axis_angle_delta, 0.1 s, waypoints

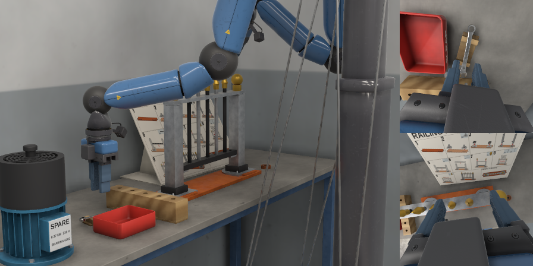R 387 -99 398, 50 0 -86, 0 -100 0, 84. L 406 447 93, 0 1 -100, 99 -13 0, 26. Base. Camera -681 1491 483, 58 -79 -17, -81 -59 -1

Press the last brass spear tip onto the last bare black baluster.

right position: 0.0 0.0 -0.1; rotation: 0.11 -0.14 -0.98 0.5; gripper: 9.4
left position: 0.0 0.0 3.4; rotation: -0.57 0.82 -0.01 0.3; gripper: 6.6
base: 0.0 0.0 0.0
